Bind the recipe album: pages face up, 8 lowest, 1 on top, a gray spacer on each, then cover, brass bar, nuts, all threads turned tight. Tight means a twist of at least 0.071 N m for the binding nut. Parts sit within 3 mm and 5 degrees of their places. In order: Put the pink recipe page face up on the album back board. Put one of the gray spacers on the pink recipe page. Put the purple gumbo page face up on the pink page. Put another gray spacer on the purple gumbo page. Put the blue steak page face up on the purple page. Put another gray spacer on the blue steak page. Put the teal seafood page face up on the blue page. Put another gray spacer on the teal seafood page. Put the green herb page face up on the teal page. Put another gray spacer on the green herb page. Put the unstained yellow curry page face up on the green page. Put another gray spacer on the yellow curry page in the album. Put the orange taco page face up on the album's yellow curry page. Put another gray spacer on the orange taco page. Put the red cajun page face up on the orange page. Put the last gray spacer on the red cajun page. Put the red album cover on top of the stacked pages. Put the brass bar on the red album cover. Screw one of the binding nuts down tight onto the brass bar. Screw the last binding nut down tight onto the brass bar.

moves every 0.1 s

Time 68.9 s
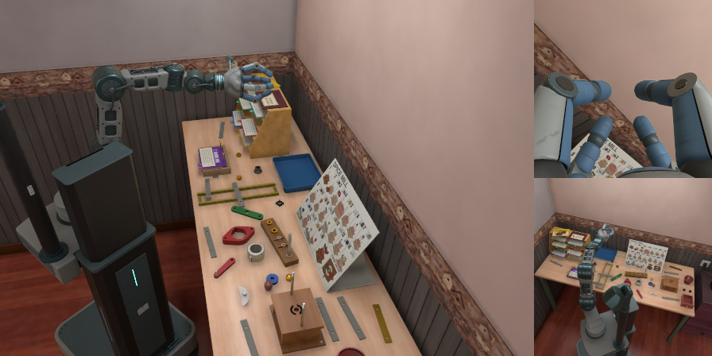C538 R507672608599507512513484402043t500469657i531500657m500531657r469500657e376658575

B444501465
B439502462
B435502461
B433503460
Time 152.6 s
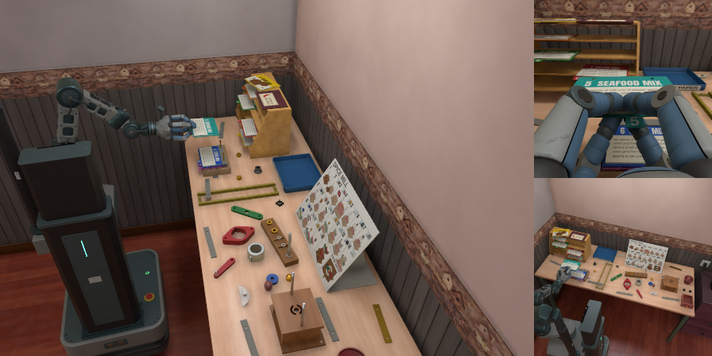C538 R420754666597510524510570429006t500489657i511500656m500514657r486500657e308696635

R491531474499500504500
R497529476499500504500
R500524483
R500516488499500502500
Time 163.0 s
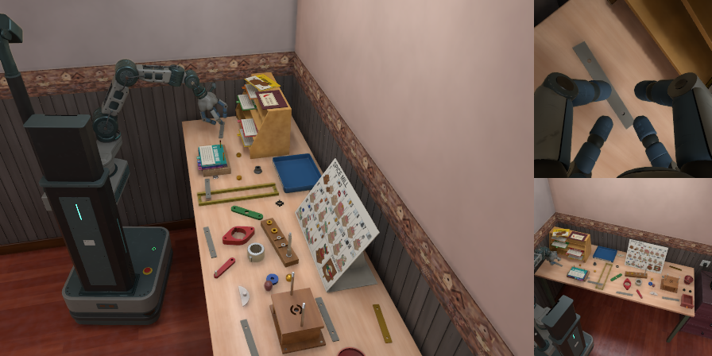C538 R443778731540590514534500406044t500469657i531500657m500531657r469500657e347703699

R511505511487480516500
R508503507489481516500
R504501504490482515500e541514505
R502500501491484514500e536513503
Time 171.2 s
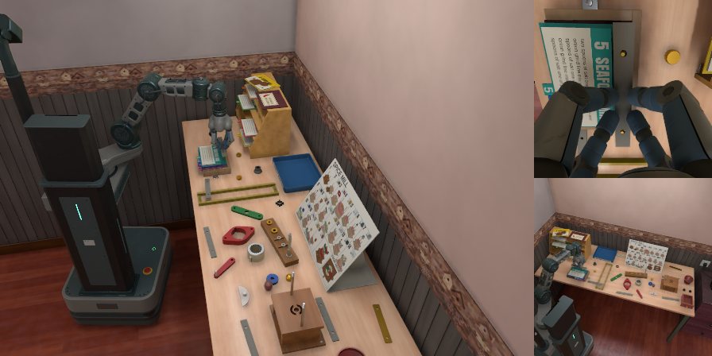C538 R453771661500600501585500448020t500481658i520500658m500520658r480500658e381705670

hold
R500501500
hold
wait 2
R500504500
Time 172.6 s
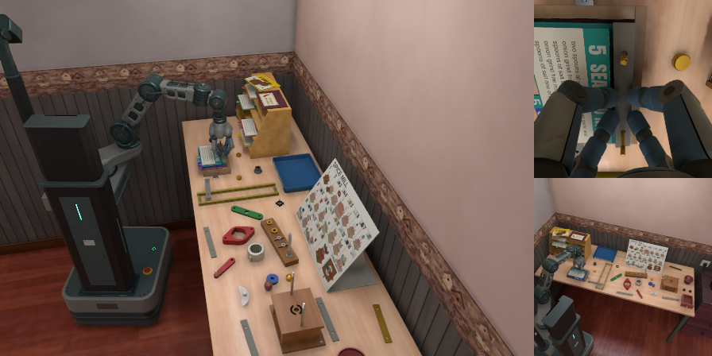C538 R453780661500600501585500448020t500481657i520500657m500520657r480500657e381707670

R500500500t500494501i505500500m500505500r494500501
R500499500500500500500t500493501m500506501r494500501
Rt500497501m500503501r497500501
Rt500499500i501500500r499500500
R500499500t500497500i504500500m500504500r496500500
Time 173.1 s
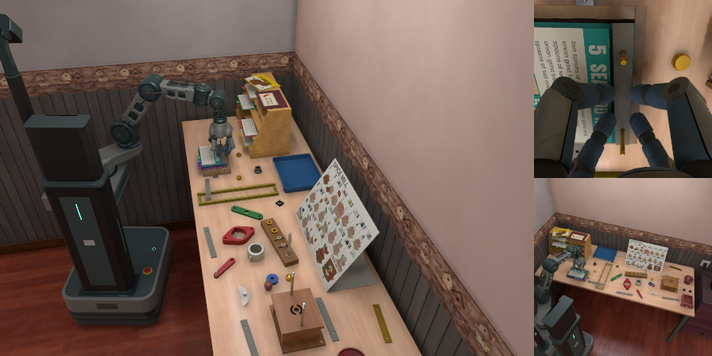C538 R453780661500600501585500448031t500475658i525500658m500525658r475500658e381706670

R500495500
R500488500
R499481501
R499475502501501500500
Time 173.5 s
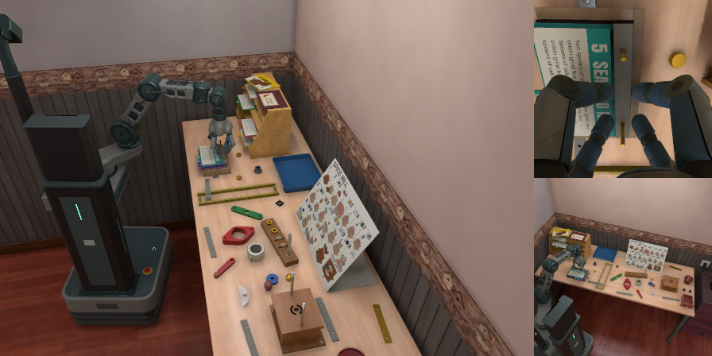C538 R453775661500600501585500448038t500472658i528500658m500528658r472500658e381706670

R498473505503503499500
R497474508505505497500
R493479513507507496500
R490485518510509495500
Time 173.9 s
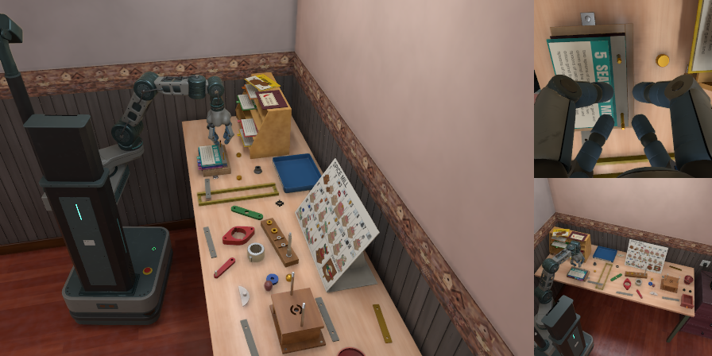C538 R452764665505600506582499442038t500472658i528500658m500529658r471500658e378702665

R488492522512510494500
R487496525514511493500
R487498526514512493500
R488498525514513493500
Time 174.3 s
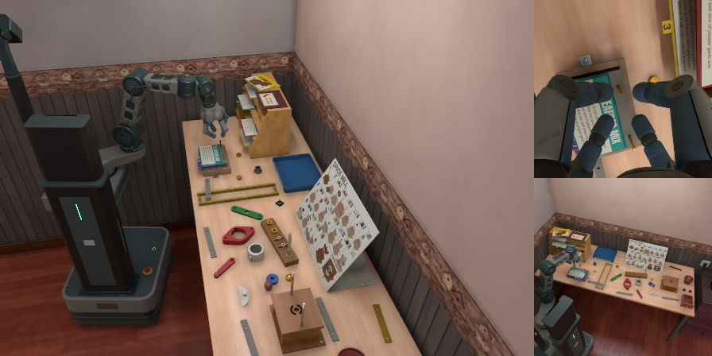C538 R447762675517596521572503430038t500472658i528500658m500529658r471500658e367697665

R489498523513513492500
R490497522513512492500
R492497520513512493500
R494497517513512493500
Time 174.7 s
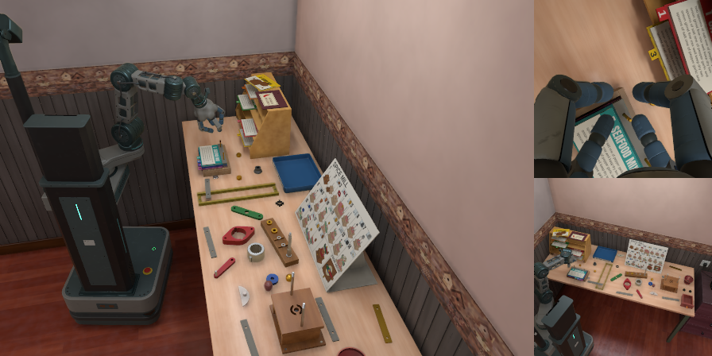C538 R444760685533588534558510419038t500472658i528500658m500529658r471500658e355694669

R495497514513512492500
R496497512512513492500
R497497511512513493500
R497497511512512493500
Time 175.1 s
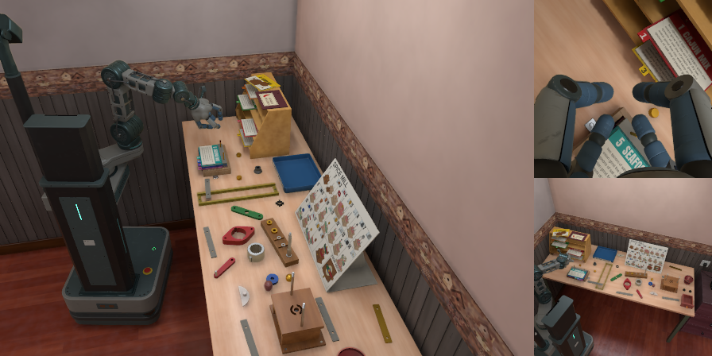C538 R443759691549577542544520412038t500472658i528500658m500529658r471500658e344693674

R497497511513512492500
R497498512513512492500
R497498513512512492500
R498498515512512493500
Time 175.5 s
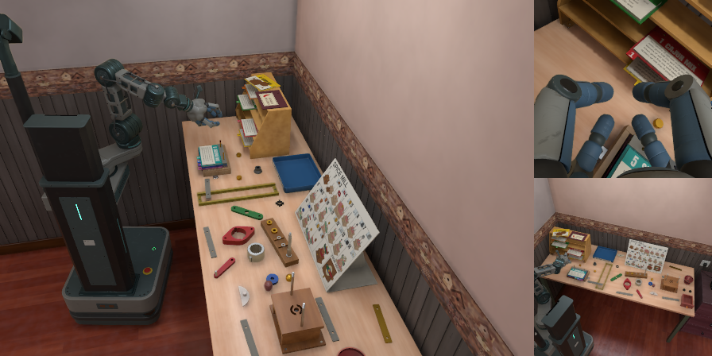C538 R442757696565562544531532410038t500472658i528500658m500529658r471500658e336694678

R499499519512513493500
R500500524512513492500
R500500529512512492500e488499512
R501501532512512492500e492498513
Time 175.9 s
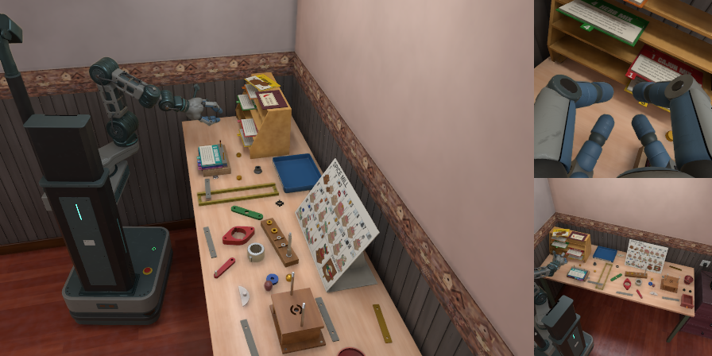C538 R443756706579546541519545413038t500472658i528500658m500529658r471500658e330694683

R502502535512513492500e496499514
R502502537512513492500
R502502538512513492500
R502502538512512492500
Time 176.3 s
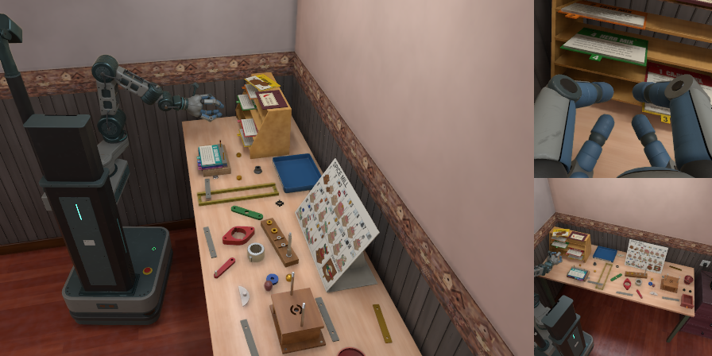C538 R445757721590530532509559420038t500472658i528500658m500529658r471500658e330694689

R502501534510510493500
R501501529509508494500
R501500521507507496500
R501500515504505497500
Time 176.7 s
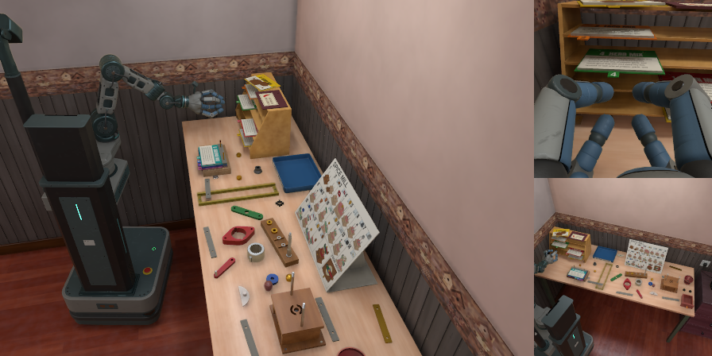C538 R446757732595519524504569428038t500472658i528500658m500529658r471500658e333697698

R501500508502503498500
hold
hold
hold
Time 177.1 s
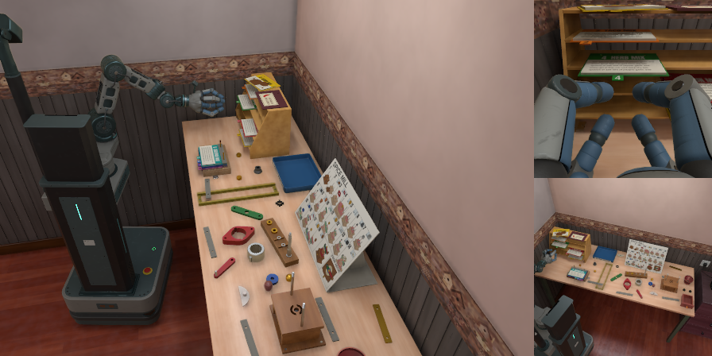C538 R446757734596517522504570429038t500472658i528500658m500529658r471500658e333699701

R508501502500500498500
R518502504501500495500
R529504506502500492500
R535504508502499490500
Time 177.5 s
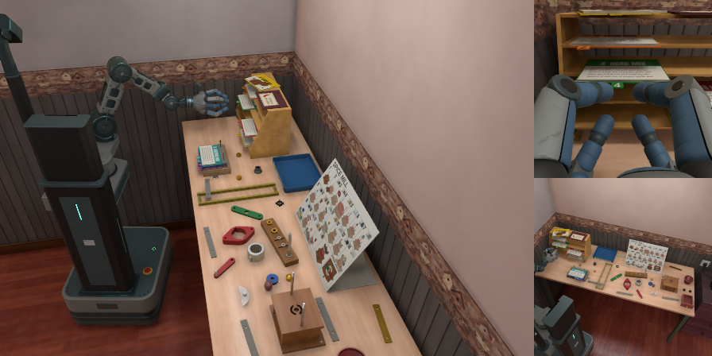C538 R453758736597510522508571430038t500472658i528500658m500529658r471500658e341702704

R535504509502499491500
R530503507501499493500
R523501506501500496500
R519499504
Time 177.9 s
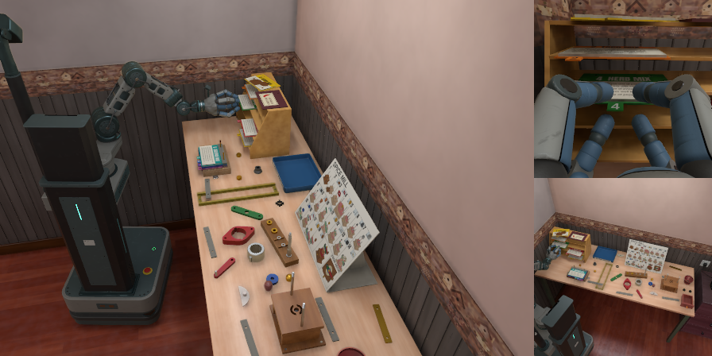C538 R466759739598500522516571431038t500472658i528500658m500529658r471500658e353709708

R513499504
R509500502
hold
R501500500
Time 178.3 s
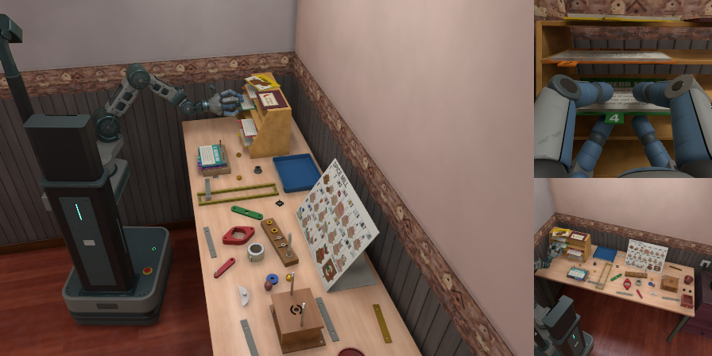C538 R470759740598500522516571431038t500472658i528500658m500529658r471500658e356711708

hold
Rt500506500i495500500m500495500r506500500
hold
Rt500506500i495500500m500495500
Rt500506500i495500500m500495500r506500500
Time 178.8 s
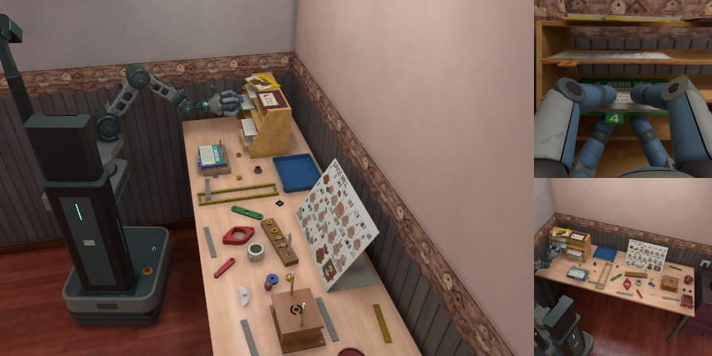C538 R470759740598500522516571431028t500477658i524500658m500524658r476500658e356711708

Rt500506500i495500500m500495500r506500500
Rt500506500i495500500m500495500r506500500
Rt500506500i495500500m500495500r506500500
Rt500506500i495500500m500495500r506500500
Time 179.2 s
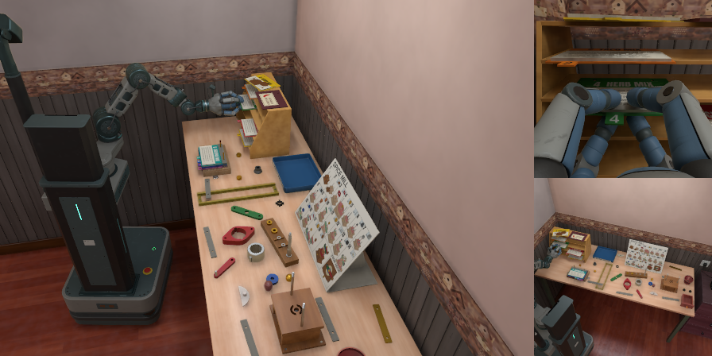C538 R470759740597500522516571431016t500484658i519500658m500519658r483500658e356711708

Ri495500500m500495500r503500500
Rt500500499i495500500m500494500r500500499
Ri494500500m500499500
Rt500509496i491500496m500490495r512500495
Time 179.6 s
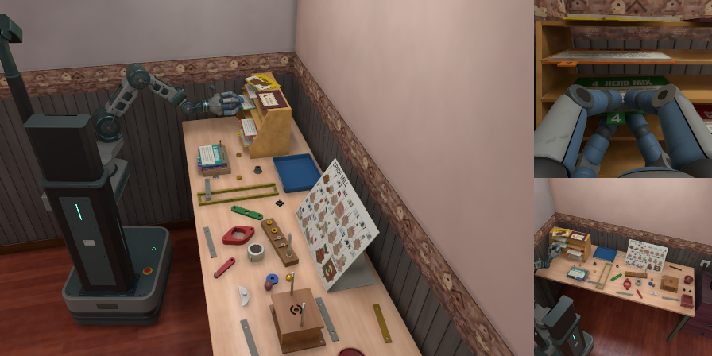C538 R470759740598500522516571431012t500485658i515500659m500516659r483500658e356711708

Rt500521489i476500484m500474483r529500484
Rt500529481i463500469m500461469r541500470
R499499500t500530479i460500466m500459466r543500466
R498498500i462500467m500460467
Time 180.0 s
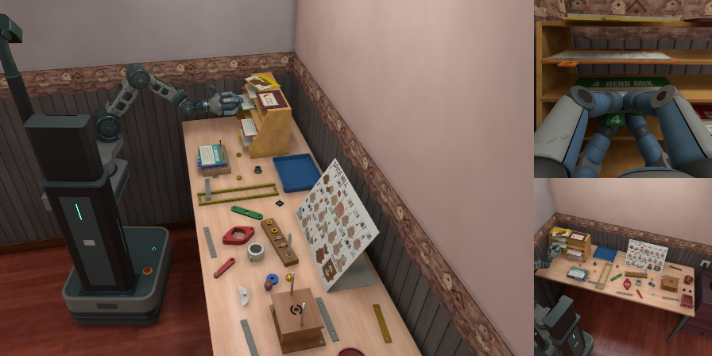C538 R470759740597500522516571431006t500489657i512500657m500514657r487500657e356710708

R494498499i462500468r541500466
R489497497
R483496496
R477495494
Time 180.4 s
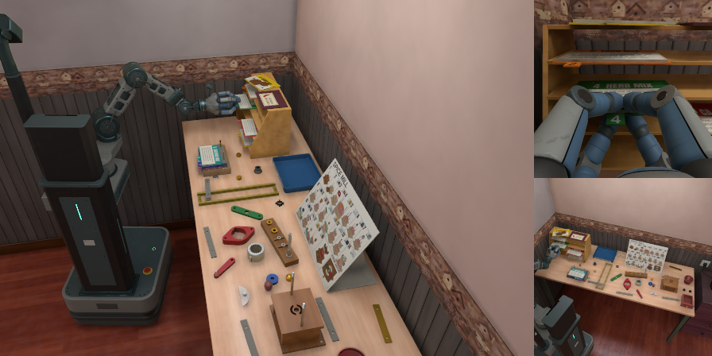C538 R465758739597500522516571431006t500489657i512500657m500513657r487500657e353708707

R472496493
R468497492
R467498492
R467498492
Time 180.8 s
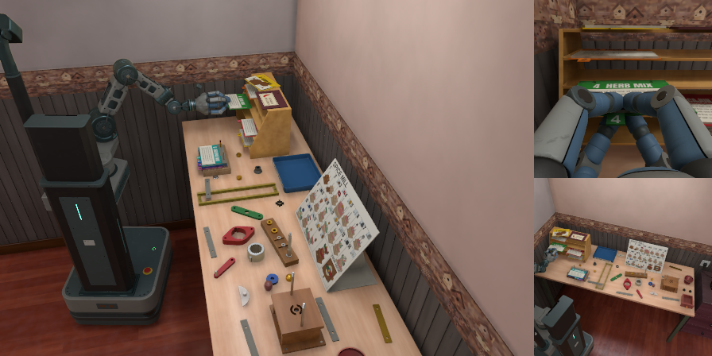C538 R452756736597500522516571431006t500489657i512500657m500513657r487500657e342704706

R471499492500500500500
R476499494
R482500495
R487499497
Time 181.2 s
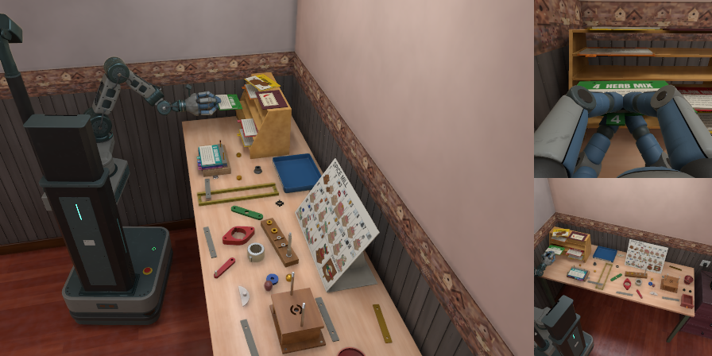C538 R442756733597500523516571431006t500489657i512500657m500513657r487500657e334702704

R492500498
hold
hold
hold
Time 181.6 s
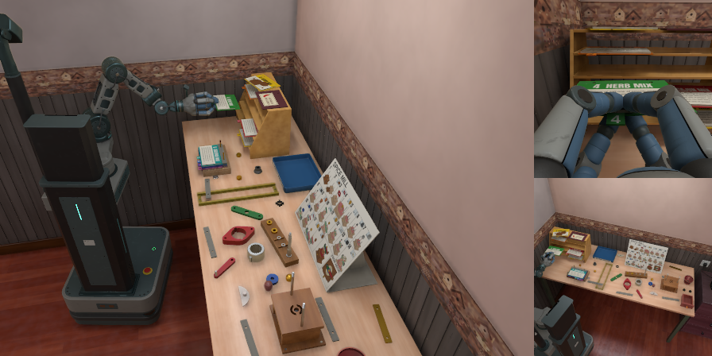C538 R440756732597500522516571431006t500489657i512500657m500513657r487500657e333702704

hold
B497500501
Rt500528481m499460468 B488500504
B474500507
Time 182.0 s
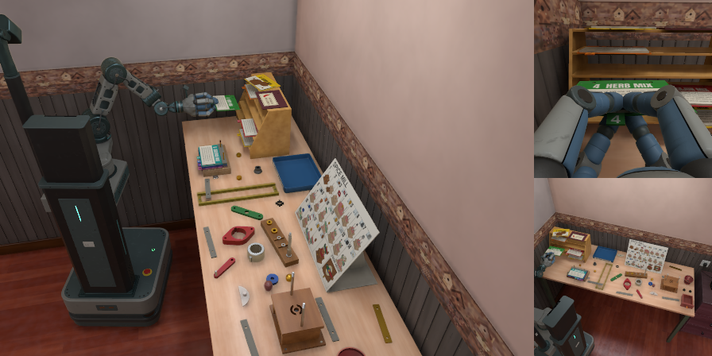C538 R439756730597500523516571431006t500489657i512500657m500513657r487500657e332702702

B462500511
B452499515
Rm499461468r541499466 B445499517
Rm499461468r541499466 B440499517
